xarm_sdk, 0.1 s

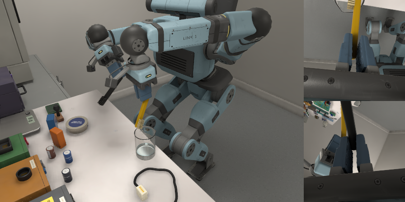R 660 226 237, 8 76 -64, -80 -33 -50, 10. L 678 381 230, -13 1 -99, -17 -99 1, 11. Camera 1084 869 600, -57 -63 -53, -74 68 -2
right.set_servo_cartesian([659.6, 226.0, 236.9, -142.3, 35.6, -43.3])
right.set_gripper_position(94)
left.set_servo_cartesian([678.4, 380.7, 230.2, 179.2, 7.5, -9.9])
left.set_gripper_position(97)

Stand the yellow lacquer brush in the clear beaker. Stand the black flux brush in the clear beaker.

right.set_servo_cartesian([663.5, 246.4, 239.4, -141.0, 39.7, -45.9])
right.set_gripper_position(0)
left.set_servo_cartesian([678.1, 394.2, 233.8, 178.8, 11.8, -10.7])
left.set_gripper_position(1)
